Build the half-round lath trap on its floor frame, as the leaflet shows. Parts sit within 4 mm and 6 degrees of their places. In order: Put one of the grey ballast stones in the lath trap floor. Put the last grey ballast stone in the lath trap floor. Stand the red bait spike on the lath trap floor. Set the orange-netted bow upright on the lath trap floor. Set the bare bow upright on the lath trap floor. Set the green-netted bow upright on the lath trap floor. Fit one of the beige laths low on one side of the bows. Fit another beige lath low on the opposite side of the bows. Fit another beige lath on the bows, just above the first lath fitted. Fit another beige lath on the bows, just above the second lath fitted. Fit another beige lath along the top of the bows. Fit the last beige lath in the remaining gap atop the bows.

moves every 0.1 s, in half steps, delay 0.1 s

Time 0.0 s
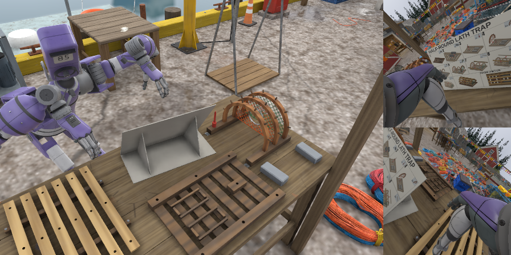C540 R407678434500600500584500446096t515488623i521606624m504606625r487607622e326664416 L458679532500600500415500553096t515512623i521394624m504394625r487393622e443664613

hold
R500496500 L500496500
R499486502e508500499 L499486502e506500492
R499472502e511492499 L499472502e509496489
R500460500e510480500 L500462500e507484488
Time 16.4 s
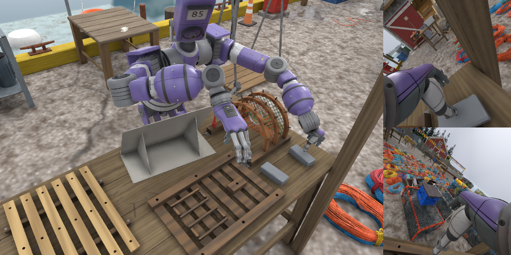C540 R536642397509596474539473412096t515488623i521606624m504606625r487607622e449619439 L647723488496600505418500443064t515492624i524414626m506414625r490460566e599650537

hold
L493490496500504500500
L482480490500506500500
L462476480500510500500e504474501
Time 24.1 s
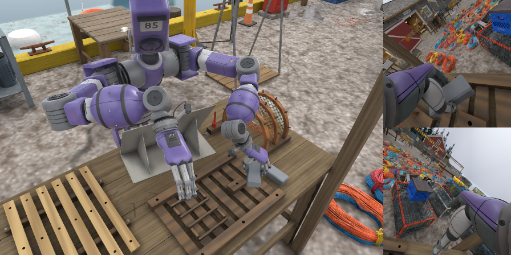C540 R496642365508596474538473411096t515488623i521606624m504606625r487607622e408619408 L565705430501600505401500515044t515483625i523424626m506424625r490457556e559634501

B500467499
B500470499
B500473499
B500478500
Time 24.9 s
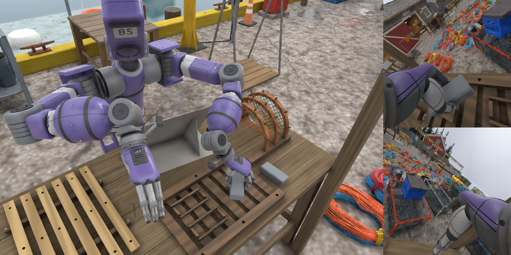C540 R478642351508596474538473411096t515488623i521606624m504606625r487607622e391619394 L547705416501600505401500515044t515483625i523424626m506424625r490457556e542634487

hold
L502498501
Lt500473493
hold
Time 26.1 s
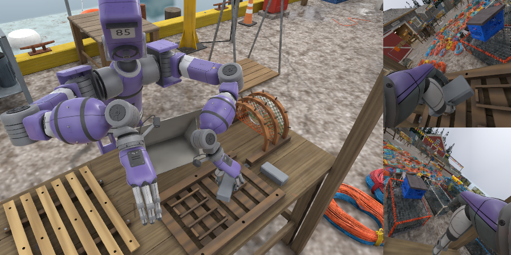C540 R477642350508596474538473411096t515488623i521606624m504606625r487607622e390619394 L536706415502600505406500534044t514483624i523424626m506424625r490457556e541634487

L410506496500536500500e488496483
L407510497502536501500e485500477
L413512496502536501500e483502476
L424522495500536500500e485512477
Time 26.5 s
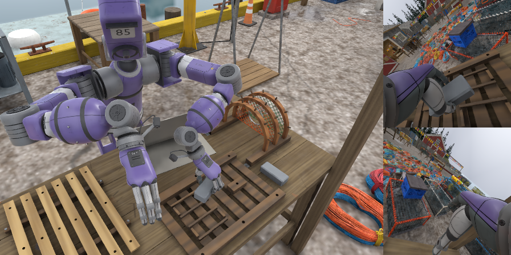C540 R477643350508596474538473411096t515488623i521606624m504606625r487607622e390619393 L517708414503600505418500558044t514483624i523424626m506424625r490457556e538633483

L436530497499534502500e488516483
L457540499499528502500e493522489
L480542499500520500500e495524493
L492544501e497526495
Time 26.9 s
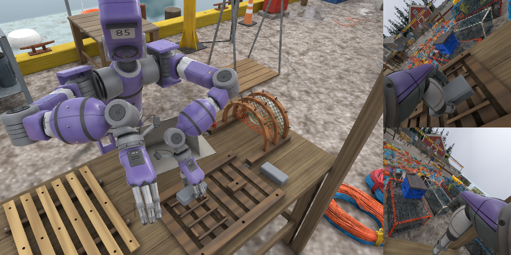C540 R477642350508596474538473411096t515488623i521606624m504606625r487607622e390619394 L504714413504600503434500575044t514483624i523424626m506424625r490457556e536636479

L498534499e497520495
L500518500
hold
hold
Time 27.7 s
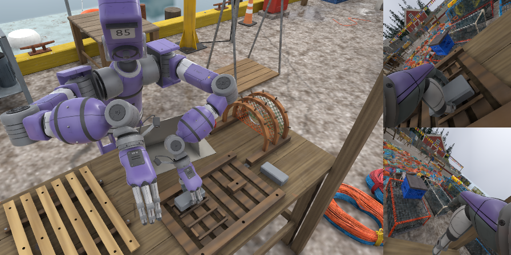C540 R477642350508596474538473411096t515488623i521606624m504606625r487607622e390619394 L503724414504600503437500578044t514483624i523424626m506424625r490457556e535641478

L500520500
L498518499
L500516500
L500510500
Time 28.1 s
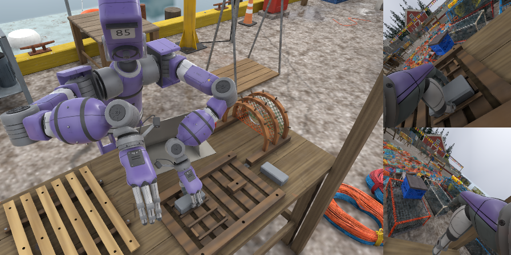C540 R477642350508596474538473411096t515488623i521606624m504606625r487607622e390620393 L503728413504600502437501578044t514483624i523424626m506424625r490457556e535645479

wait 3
L500502500t501486498i500507499m500507499
Lt501500500i500501500m500501500
Lt500501500i500499500m500499500
Lt500501500i500498500m500498500
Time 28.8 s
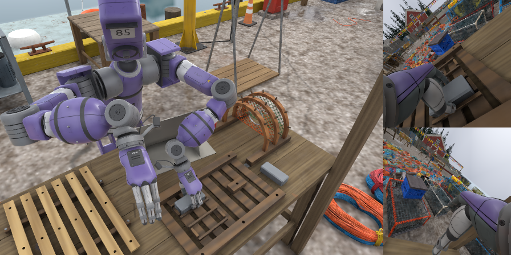C540 R477642350508596474538473411096t515488623i521606624m504606625r487607622e390619393 L503729413504600502437501578047t514485624i523423626m506423626r490457556e535646478

Lt500501500i500498500m500498500
L499500502t500502500i500497500m500497500
Lt500506500i500494500m500494500r500501504
Lt500504500i500496500m500496500r500502506
Lr500503507
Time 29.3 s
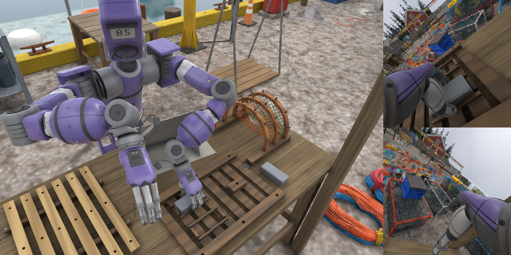C540 R477642350508596474538473411096t515488623i521606624m504606625r487607622e390620393 L503729414504600502437501578057t514489624i523418626m506418625r490458558e535646478

Lt501500500r500501505
Lr500500504
hold
hold
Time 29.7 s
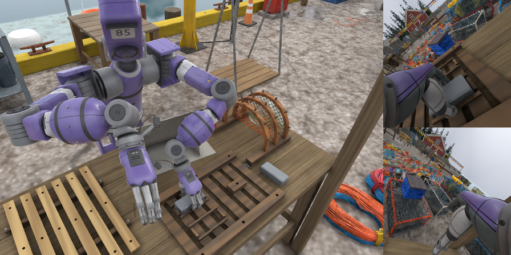C540 R477642350508596474538473411096t515488623i521606624m504606625r487607622e390620393 L503729414504600502437501578058t515490624i523417626m506417625r490460565e535646478

L500480500e500482500
L500458500t500502501i500497500m500497500e503468503
L503436500500496500500e505456504
L506430502502490501500t500502500e506456508
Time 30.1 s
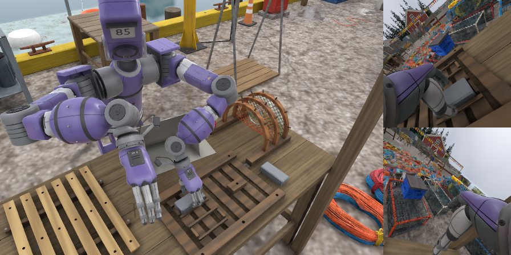C540 R477642350508596474538473411096t515488623i521606624m504606625r487607622e390619394 L503724414504600502437501578061t515491625i523416626m506415625r490459566e535643479

L522432511500478500500e510460516
L542446518500468500500e514470521
L559464525500462500500e518478528
L573474531500460500500e523488535
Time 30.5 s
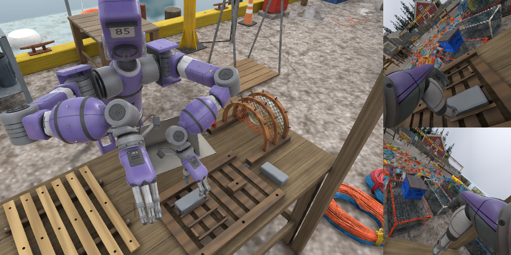C540 R477643350508596474538473411096t515488623i521606624m504606625r487607622e390619394 L509711416503600502424501565063t515493624i523414626m506414625r490459566e537635482

L580482534500460500500e524490537
L586490539502458501500e524496540
L591490538500460500500e523498542
L594496540501460498500e523500545
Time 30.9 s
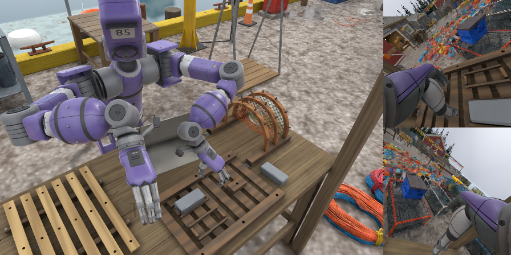C540 R477642350508596474538473411096t515488623i521606624m504606625r487607622e390619394 L526707424502600503409500540063t515493624i523414626m506414625r490459566e542633490

L595498541501460498500e520500542
L602498542500458500500e519498544
L601500544500458500500
L600500542500460500500
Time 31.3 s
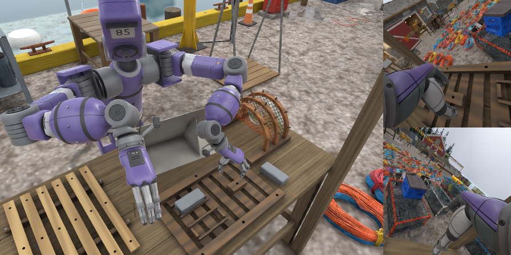C540 R477642350508596474538473411096t515488623i521606624m504606625r487607622e390619394 L547707432500600503401500512063t515493624i523414626m506414625r490459566e547633499

L600502542500460500500
L598502541501460498500e508506525
L596502540500460497500e506506518
L596504540498460499500e504506514
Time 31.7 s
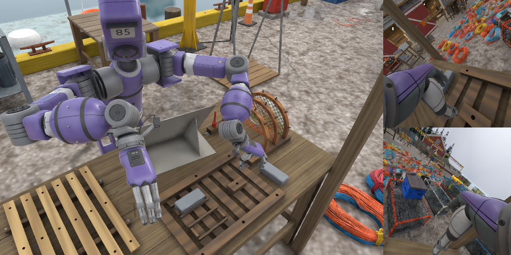C540 R477643350508596474538473411096t515488623i521606624m504606625r487607622e390619394 L567707441499600504401500483063t515493624i523414626m506414625r490459566e550634506

L595508541498460499500e503514505
L591512538500460500500e500516497
L582520536501460498500e497522485
L573526531500460497500e494526479
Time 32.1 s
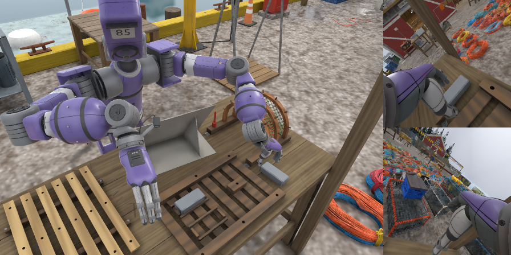C540 R477643350508596474538473411096t515488623i521606624m504606625r487607622e390619393 L586709449498600503410500456063t515493624i523414626m506414625r490459566e550637508

L555542524498462499500e491534467
L537556515498468499500
L518558507501480498500
L506546502
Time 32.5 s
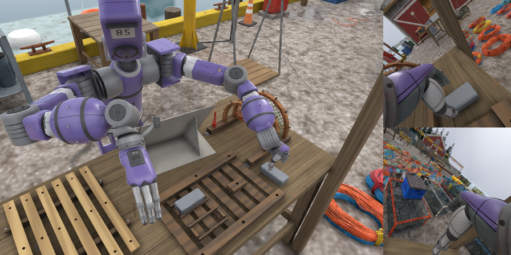C540 R477643350508596474538473411096t515488623i521606624m504606625r487607622e390619393 L597718453498600502424500435063t515493624i523414626m506414625r490459566e548644501

L500526500
L500508500
hold
hold
L500516500
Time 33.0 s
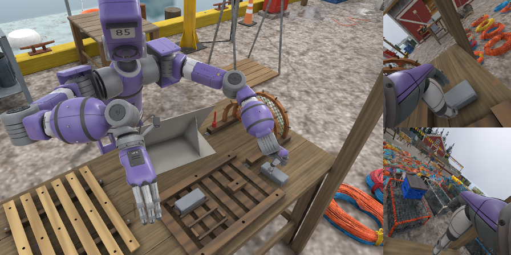C540 R477642350508596474538473411096t515488623i521606624m504606625r487607622e390619394 L597723454499600502425501434063t515493624i523414626m506414625r490459566e547648499

L500530500499502502500t500497500i500501500m500503500
L500540500t500495500i500504500m500505500
L501538498t500495500m500505500
L500526500t500495500i500504500m500505500
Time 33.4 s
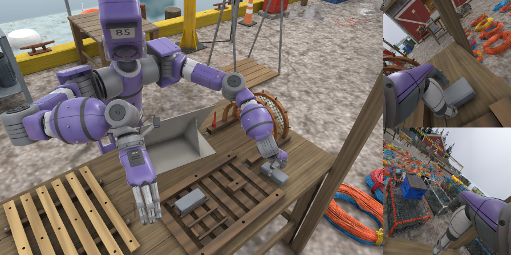C540 R477642350508596474538473411096t515488623i521606624m504606625r487607622e390619394 L597727453498600502424500434061t515491624i523415626m506416625r490459566e546651498

Lt500496500i500504500m500505500
L500500500t500496500i500505500m500505500
Lt500496500i500505500m500501500
Lt500496500i500505500
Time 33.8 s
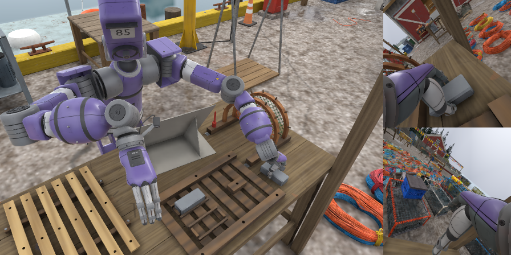C540 R477642350508596474538473411096t515488623i521606624m504606625r487607622e390619394 L597731454498600502424500435049t515485624i523421626m506422626r490459566e545653497

Li500503499m500503499
Lt501487498i500507499m500509498r500500498
Lt502477495i499512497m500513496r500500497
L498496499t502475494i499514497m500514496
L498482499t502474494i499515497m500515496r500500497
L498462499r500500497
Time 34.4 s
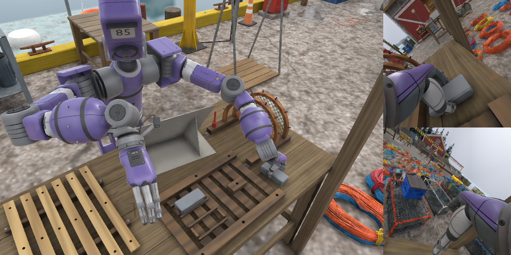C540 R477642350508596474538473411096t515488623i521606624m504606625r487607622e390619394 L597731453498600502424500435044t515483624i524423625m506423625r490459563e545653497

L497444497498508499500e515458520
L489436491498518499500i498513498r500499497
L472440477500528500500
L455450463500536500500
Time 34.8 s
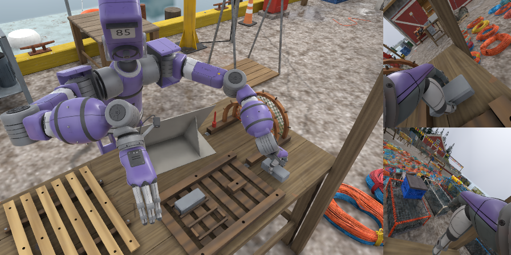C540 R477642350508596474538473411096t515488623i521606624m504606625r487607622e390619394 L596724453499600501422500438044t515483624i524424625m507424625r490459560e548646501

L443464453500540500500r500499498
L433470446500542500500
L429478442500540500500e496480486
L424480438500540500500e492478478
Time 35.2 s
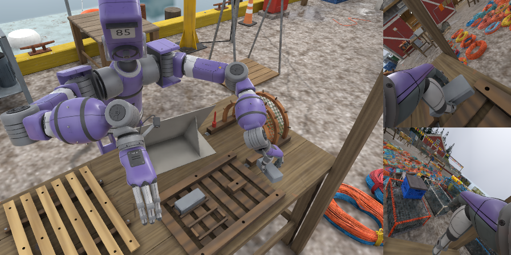C540 R477642350508596474538473411096t515488623i521606624m504606625r487607622e390619393 L585715444499600502407500463044t515483624i524424625m507424625r490458557e549641504

L423484440500540500500e492486475
L421486436500540500500e489488473
L421488436499540502500e487490469
L418486433499540502500e483490463
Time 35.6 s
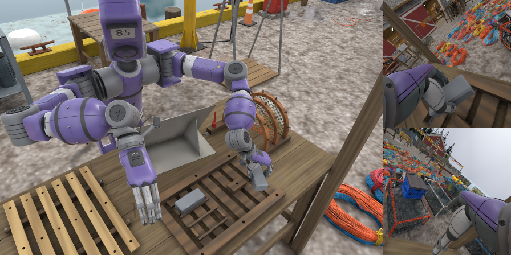C540 R477643350508596474538473411096t515488623i521606624m504606625r487607622e390619393 L569712431500600502400501491044t515483625i524424625m507424625r490458557e547637499

L418490436500540500500e482494462
L419490434500540500500e480496461
L419490434500542500500e477494458
L421490436499540502500e478498461
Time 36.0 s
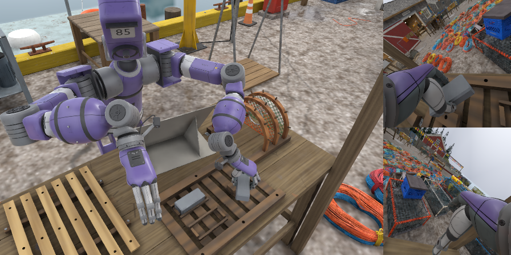C540 R477642350508596474538473411096t515488623i521606624m504606625r487607622e390619394 L552710417501600502402501520044t515483625i524424625m507424625r490458557e543636491

L422490437499540502500e476498463
L423496440500540500500e473500460
L426500442500542500500e473502463
L435504447500540500500e475504467
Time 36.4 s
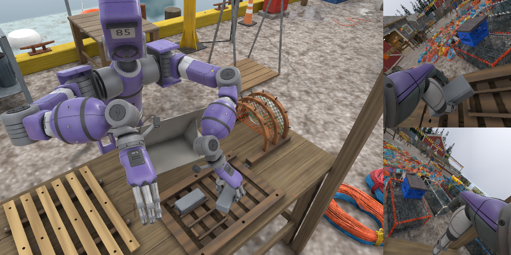C540 R477642350508596474538473411096t515488623i521606624m504606625r487607622e390619394 L536709404501600502412500548044t515483625i524424625m507424625r490458557e538636482

L441512452499540502500e480514474
L449522458499538502500e482516478
L466534472499532502500e489522486
L481544485500524500500e494526492
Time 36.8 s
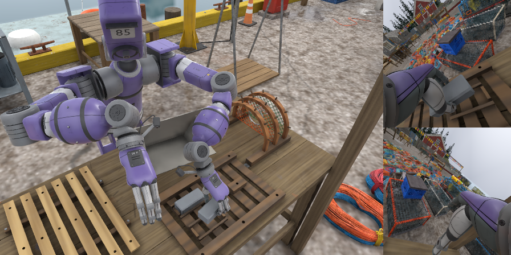C540 R477642350508596474538473411096t515488623i521606624m504606625r487607622e390619394 L523712394501600502429500571044t515483625i524424625m507424625r490458557e533638476

L493544496500514500500e497530495
L498536499e497522497
L500520500e497512497
Le498502499
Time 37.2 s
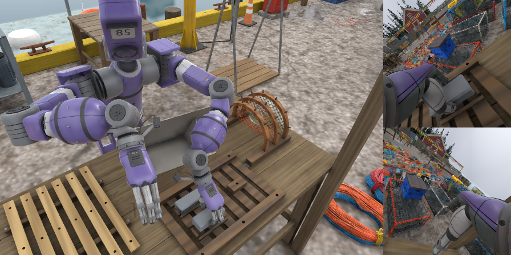C540 R477642350508596474538473411096t515488623i521606624m504606625r487607622e390619394 L521721392502600502438500579044t515483625i524424625m507424625r490458557e532644475

L499498502
hold
hold
hold
L500506500501500498500
